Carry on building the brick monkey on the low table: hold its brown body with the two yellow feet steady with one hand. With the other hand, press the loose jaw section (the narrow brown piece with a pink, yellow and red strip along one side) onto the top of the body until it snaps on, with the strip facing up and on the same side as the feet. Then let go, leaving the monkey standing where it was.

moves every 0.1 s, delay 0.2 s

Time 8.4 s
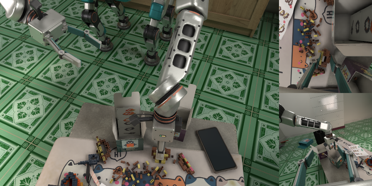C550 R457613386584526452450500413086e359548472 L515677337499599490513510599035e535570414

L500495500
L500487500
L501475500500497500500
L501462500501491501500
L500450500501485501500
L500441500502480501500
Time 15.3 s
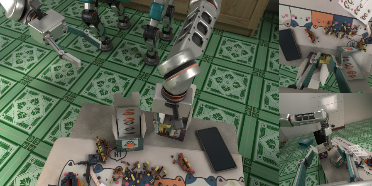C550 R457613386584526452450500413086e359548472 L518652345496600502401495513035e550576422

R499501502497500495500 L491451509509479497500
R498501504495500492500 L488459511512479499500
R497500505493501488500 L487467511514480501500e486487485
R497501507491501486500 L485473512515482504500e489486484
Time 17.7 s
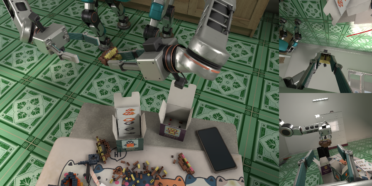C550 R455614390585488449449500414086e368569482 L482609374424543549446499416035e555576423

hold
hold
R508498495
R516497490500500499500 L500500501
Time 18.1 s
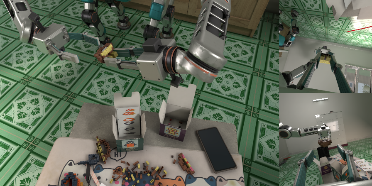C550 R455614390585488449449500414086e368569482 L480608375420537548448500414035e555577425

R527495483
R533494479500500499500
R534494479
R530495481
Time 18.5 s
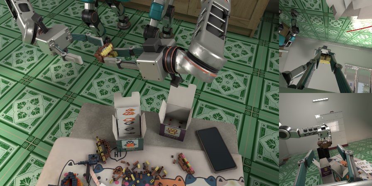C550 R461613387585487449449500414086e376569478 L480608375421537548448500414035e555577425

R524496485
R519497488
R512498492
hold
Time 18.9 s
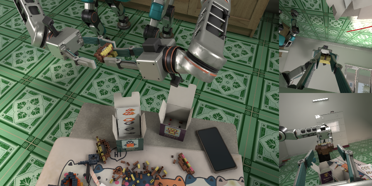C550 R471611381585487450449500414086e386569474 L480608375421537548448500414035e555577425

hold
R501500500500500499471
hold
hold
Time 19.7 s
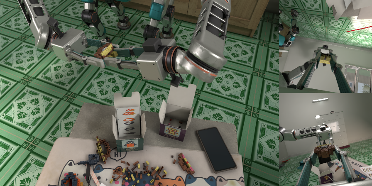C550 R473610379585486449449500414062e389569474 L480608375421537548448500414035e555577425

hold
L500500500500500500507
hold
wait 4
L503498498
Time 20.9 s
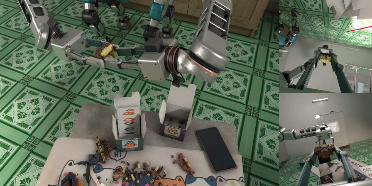C550 R473610379585486449449501414062e389569474 L483607373421538548448500414042e556576424

L521500483489505490500
R500500499501500502500 L520502483486505487500
R500500499502500504500 L519504483484506485500e503490491
R500500499504500507500 L519504483484506485500e502492492
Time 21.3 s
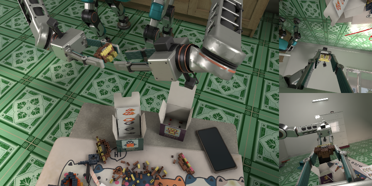C550 R473611379585487449449501414062e389569474 L490607368427550546445496417042e559571419

R500500500506500510500 L518505483484506485500e501492493
R500501500509500514500 L519505483484506485500e502493494
R501500500510500516500 L519506483484506485500
R500501501510500517500 L520507482484506485500
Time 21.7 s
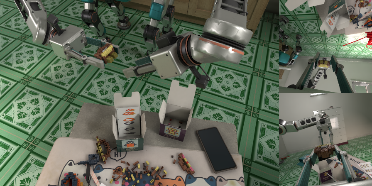C550 R473610379586499448448500414062e380564472 L497608362441570540438492422042e560568417

R500502501509500516500 L520508482484507485500
R499501501508500514500 L519509482483507485500
R500500500506499510500 L519511482483507485500
R500500500504499506500 L522515480484506486500e496506504
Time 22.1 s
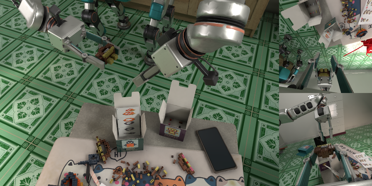C550 R473611379584520449448500415062e372554468 L503611356458586529430489429042e560566416

L526520476484506486500
R500500500501500501500 L530525472484506485500
R500500500 L533531469483506485500
L534536468483506485503
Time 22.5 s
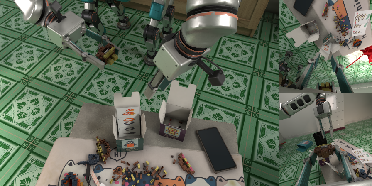C550 R473611379583526450449500414062e372550466 L512617349475596515423489437042e559568417

L535540468483506485500
L534542469483506485500
L531544471483506485500
L527547475484506486500
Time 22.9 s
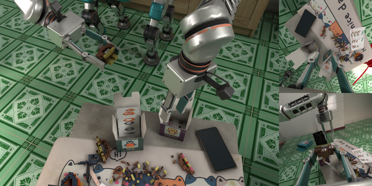C550 R473611379583526450448500414062e371550466 L524630338492600498417493444045e558571419

L523552479485505488500
L517558484487504490500
L511562490489504492500
L506561495491503493500
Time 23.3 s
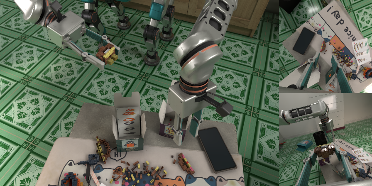C550 R473611379583526450448500414062e371550466 L532647331507598482413497450045e557573421

L503557498493503494500
L501547499494502495500
L500535500495502497500
L500522500
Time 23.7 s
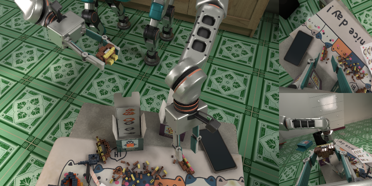C550 R473611379583526450448500414062e372550466 L534666329514596474412500453045e550575421

hold
L500504500499500500500
hold
hold
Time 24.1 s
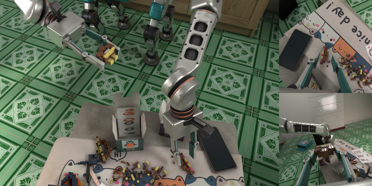C550 R473611379583526450448500414062e372550466 L534672329515595471411500454045e548576421

hold
L501506499
L502512498
L502517498501500500500
L501518499
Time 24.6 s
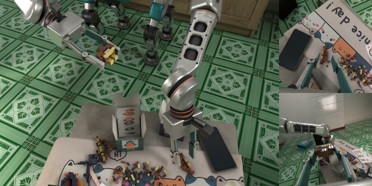C550 R473611379583526450448500414062e372550466 L534673329515595471411500454045e547576421

L501516499
L500514500
L500509500
hold
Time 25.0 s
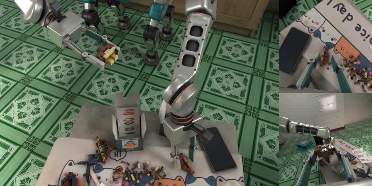C550 R473611379583526450448500414062e372550466 L534679329515595472411500454045e540573417

hold
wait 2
L500500499500500500477
hold
hold
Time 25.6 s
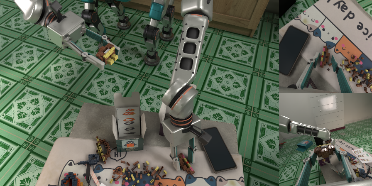C550 R473611379583526450448500414062e372550466 L534680329515595472411500454045e538572416

hold
hold
hold
L500496500
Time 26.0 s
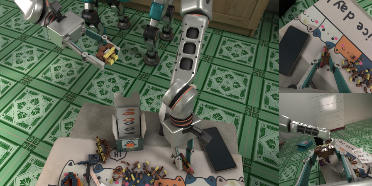C550 R473611379583526450448500414062e372550466 L534680328515595472411500454027e538572416

L500487500
L501474500500502500500
L500460500500506500500e545509516
L501448500500510500500e549505515
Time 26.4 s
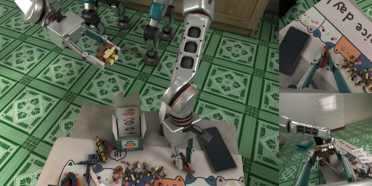C550 R473611379583526450449500414062e372550466 L534677328515595472411500455028e543574419

L500440501500513500500e548499512
L498435503501515501500
L494434505501516501500
L489435510501517500500
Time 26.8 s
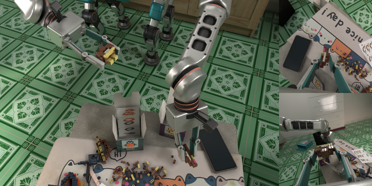C550 R473611379583526450449500414062e372550466 L534658328511594469406500467028e559575424

L482438515501517500500
L476443522501517500500
L469448527501516500500
L464453532501516500500
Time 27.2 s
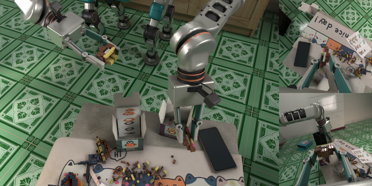C550 R473611379583526450449500414062e372550466 L529636333504594467401500486028e570573426

L461457534501516500500
L460459536502516500500
L459460537502516500500
L458460537501516500500
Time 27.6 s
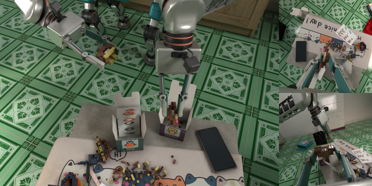C550 R473611379583526450449500414062e372550466 L516621344498594467400500505028e573572428

L458460536501515500500
L458461536501515500500
L457461537501516500500
L456464538501516500500
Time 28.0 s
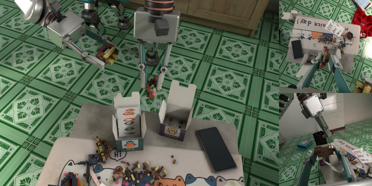C550 R473611379583526450448500414062e372550466 L502607356493594468403500522028e571571425

L454469540501516500500
L454478540501516500500
L456488539501514500500
L463495533501512500500
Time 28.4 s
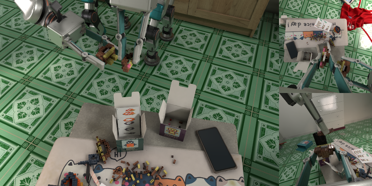C550 R473611379583526450448500414062e372550466 L487596369487595470408501540028e566568420

L472499525501509500500e482505497
L482500516
L490500509501503501500
hold
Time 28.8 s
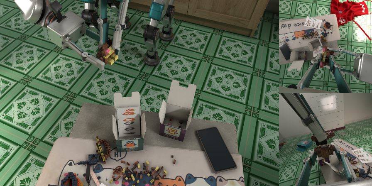C550 R473611379583526450449500414062e372550466 L476595379484595472414500550028e559569418

hold
hold
hold
L499504501500499500500
L498508502499498501500
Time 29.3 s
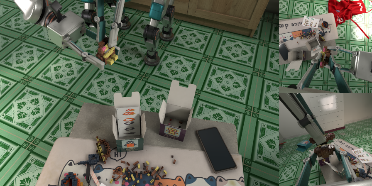C550 R473611379583526450448500414062e371550466 L475595379483595473414500551028e559570418

L497510503
L497510503499498502500
L498508502500497502500
L500508501
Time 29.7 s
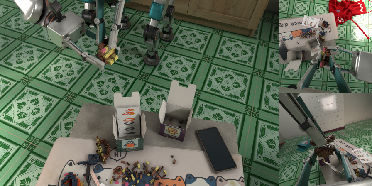C550 R473611379583526450448500414062e371550466 L474597380483595472413499550028e559572420

L500506500500500500500
L500504500500504500500
L500502500500506500500
L501502500500507500500
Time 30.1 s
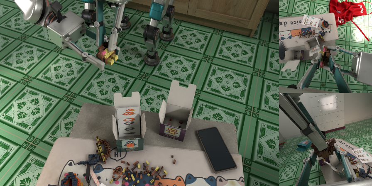C550 R473611379583526450449500414062e371550466 L474599380482594472413498549028e559573421

L500503500500503500500
L500503500500498500500
L499503500500495500500
L500503500500494499500
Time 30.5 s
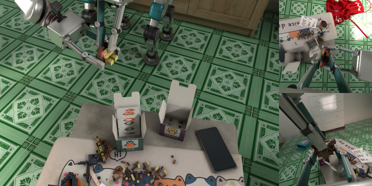C550 R473611379583527450448500414062e372550466 L474599380481594472415498553028e560573422

L499503500500498500500
L499503499500501500500
L500504498501504500500
L500504499501506500500
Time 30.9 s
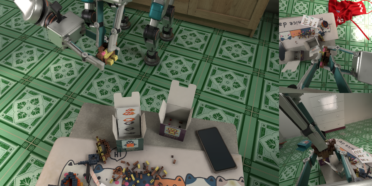C550 R473611379583526451449500414062e372550466 L474600380482594472413499550028e559573421

L500504499501503500500
L499504499500498500500
L499504500500495499500e494503502
L499504500500494499500
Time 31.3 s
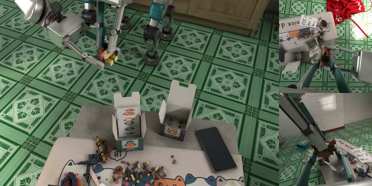C550 R473612379582527450448500415062e372550466 L474600380481595474415498553028e559573421

L500504500501497500500
L500505499501501500500
L500505499502504500500
L500505500501505499500
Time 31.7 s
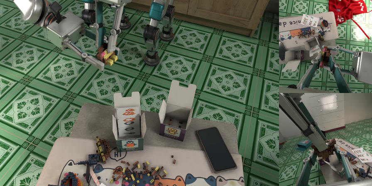C550 R473612379583527451449500414062e372549465 L474600380483595473413499550028e558573421

L500507500502502499500
L500510500502499498500
L500511500503498498500
L500512500
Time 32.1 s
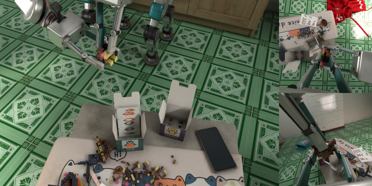C550 R473612379582527450448501415062e372550466 L474600380483595475415498553028e558572421

L501511500501499499500
L501511500499499501500
L501510501497499502500
L501510501496499502500
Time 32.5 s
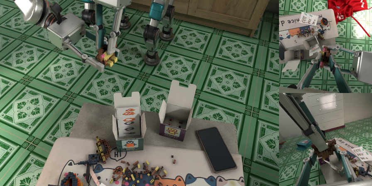C550 R473613379582528450448501415062e372550466 L474601380484596476414498552028e558573421

L501508500499500500500
L501506500501500498500
L501501500
L501496500
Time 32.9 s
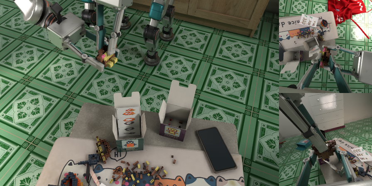C550 R473613379582528450448500415062e372550466 L474602380482595473414498551028e559574422

L501493500
L500491500
L500492500501500500500
hold
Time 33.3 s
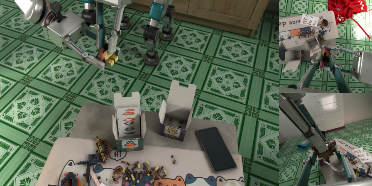C550 R473611379583526450448500414062e372550466 L474600380484595474414499551028e558572420

L499495500
Le498500499
hold
hold
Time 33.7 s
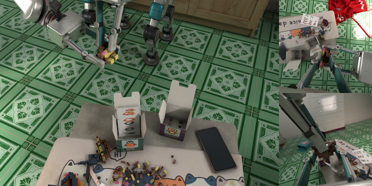C550 R474610379583525450449500414062e371549466 L474599380484595474414499551028e558571420

hold
R499506501500500501524
hold
hold
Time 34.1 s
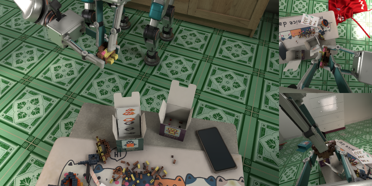C550 R473609379583525450449500414062e371549466 L474599380484595474414499551028e558572420

hold
hold
hold
R499500500 L502501500
R494498503 L508501496
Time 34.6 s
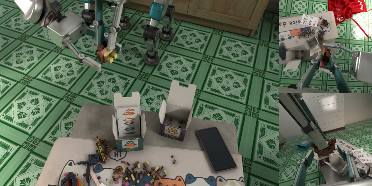C550 R473611379583526450449500414086e372550466 L474598380483595475414499551028e558571419

R488496508 L516502490500501500500
R477493514 L525508480500505500500
R470490519 L532517472500510500500e523505514
R466489521 L536525464499515500500e524507518
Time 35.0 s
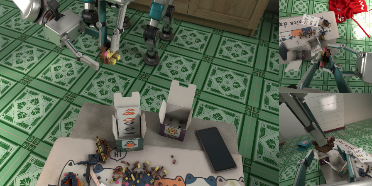C550 R470610381583526450448500414086e367549468 L478599377483595475415498553028e561571421

R467489521 L538530461498518500500e523506518
R473491517 L539532458498519499500e520503515
R481494512 L540533458497519499500
R490497507 L539534458498520500500
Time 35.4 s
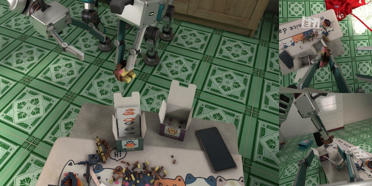C550 R459606388582526450448500415086e354546474 L491608364479595479427499568028e569573426

L539534458497520500500
L538535459497520500500
L537538461497521499500
R500500500 L533544465497522499500
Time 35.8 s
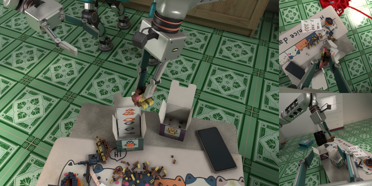C550 R456605390583526450448500414086e352545475 L504620350474595483445500583028e572572427

L528550471497522499500
L521556478497522499500
L514561485497522499500
L507564492498521499500
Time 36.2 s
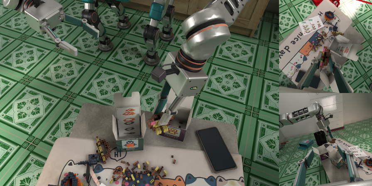C550 R456605390583526450449500414086e352545475 L515636340471595488468502595028e568572425

L503565497498520499500
L500560500498518499500
L499552501497515499500
L499540501498511499500
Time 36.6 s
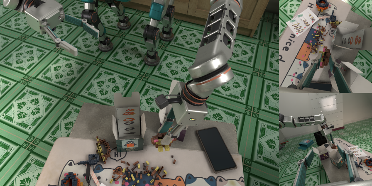C550 R456605390583526450449500414086e352545475 L517658338468595494492503600028e557573420

L499530501498507499500
L498523500
L499518500
L499512500
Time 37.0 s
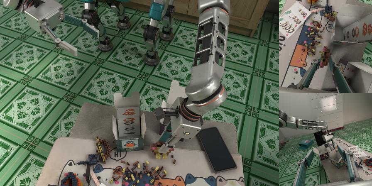C550 R456605390583526450449500414086e352545475 L517670338468595496502505600028e547571416

hold
hold
hold
hold
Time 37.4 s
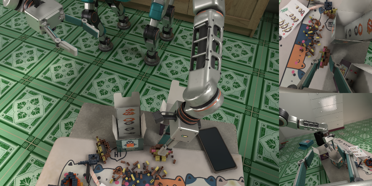C550 R456605390583526450449500414086e352545475 L517673338469595495502506600028e544569414

L500501500500500500518
hold
hold
hold
L500499499
